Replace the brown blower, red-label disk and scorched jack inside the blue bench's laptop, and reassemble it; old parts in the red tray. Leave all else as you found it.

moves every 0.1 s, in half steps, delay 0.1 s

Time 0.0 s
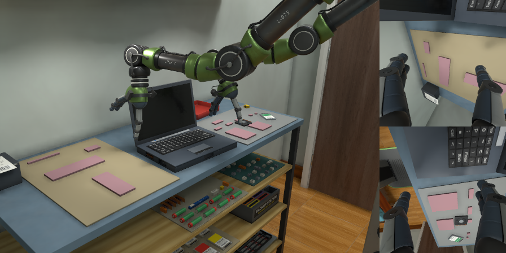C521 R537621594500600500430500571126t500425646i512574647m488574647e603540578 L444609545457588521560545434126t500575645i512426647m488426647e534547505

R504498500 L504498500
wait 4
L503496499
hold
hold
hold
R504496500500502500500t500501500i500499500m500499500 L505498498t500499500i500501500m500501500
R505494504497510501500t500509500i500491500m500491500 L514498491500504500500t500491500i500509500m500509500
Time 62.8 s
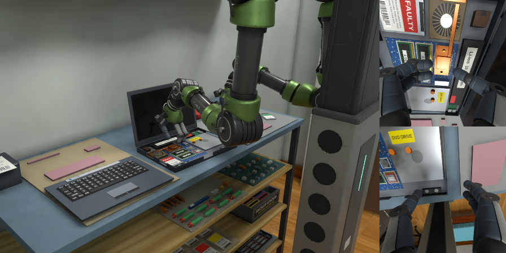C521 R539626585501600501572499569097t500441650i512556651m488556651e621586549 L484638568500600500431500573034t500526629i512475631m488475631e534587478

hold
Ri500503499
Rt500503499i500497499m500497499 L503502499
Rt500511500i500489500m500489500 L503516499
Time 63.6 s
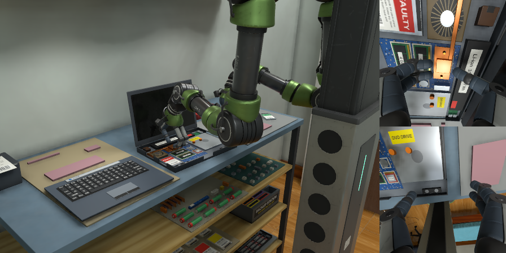C521 R539626585500600501572499569102t500440646i512559647m488559647e621586549 L484643568500600500431500573034t500526629i512475631m488475631e534587478

Rt500510500i500488500m500489500 L501508498
Rt500505500i500494500m500494500 L501504498
Rt500505500i500495500m500494500
Rt500504500i500497500
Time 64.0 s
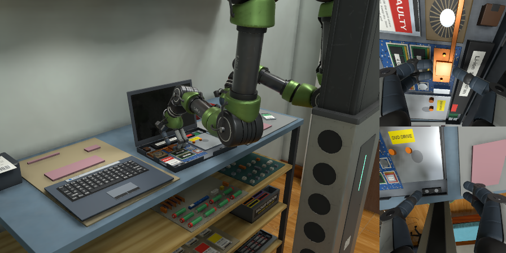C521 R539626585500600501572499569081t500450646i512547646m488548646e621586549 L484644568500600500431500573034t500526629i512475631m488475631e534587478

Rt500501500i500498500m500499500 Lt500495500i500505500m500505500
Rt500505500i500495500m500496500
Rt500502500i500499500m500499500 Lt500495500i500505500m500505500
Lt500501500i500505500m500505500
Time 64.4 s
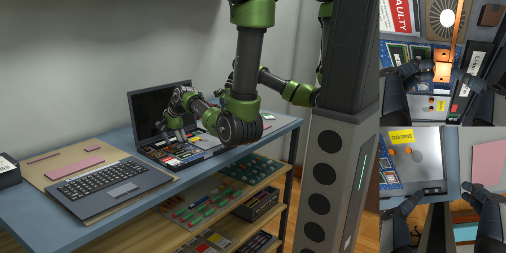C521 R539626585500600501572499569075t500453646i512544646m488545646e621586549 L484645568500600500431500573027t500523629i512478631m488478631e534587478

Lt500501500i500505500m500505500
Lt500498499i500501499m500500499
Lt500494498i500501499m500500499
Li500500499
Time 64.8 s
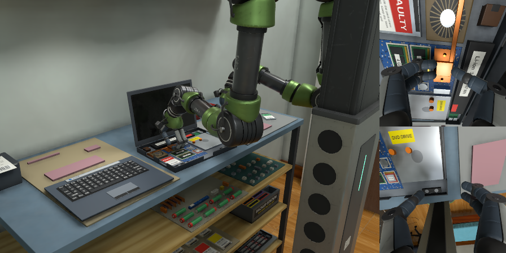C521 R539626585500600501572499569072t500454646i512544646m488544646e621586549 L484644568500600500431500573024t500523629i512481631m488481630e535587478

Li500501499m500502499
Li500502499
hold
L503500499
L503498499m500502500
L501494498
L501492498t500498500i500502500
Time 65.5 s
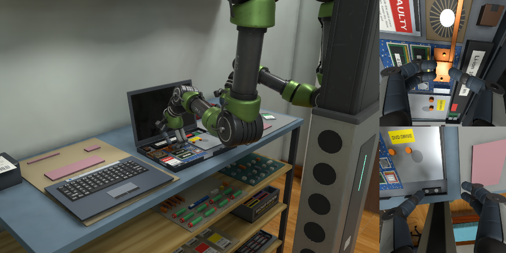C521 R539626585500600501572499569072t500454646i512544646m488544646e621586549 L484644568500600500431500573019t500518628i512482630m488482630e534587478

L501488498m500502499
L501486498t500497499i500503499m500503499
L503484499t500496498i500504499m500504499
L503482499t500495498
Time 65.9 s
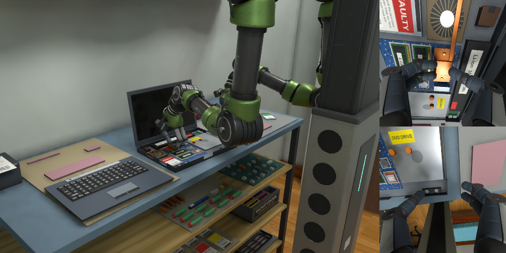C521 R539626585500600501572499569072t500454646i512544646m488544646e621586549 L484642568500600500431500573019t500518629i512482630m488482630e535587478

L503476499t500494497i500504498m500505498
L501470498t500493497i500505498
L501466498
L501470498
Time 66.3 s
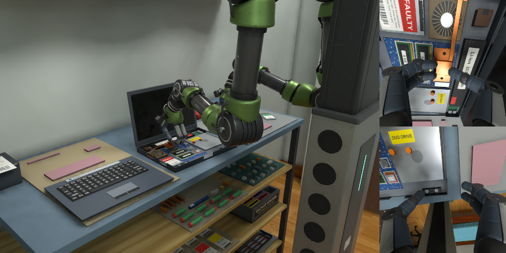C521 R539626585500600501572499569072t500454646i512544646m488544646e621586549 L484639568500600500431500573019t500518629i512482631m488482630e535587478

hold
hold
hold
hold
R487502490t500508490i500495493m500495493 L494490483500488500500
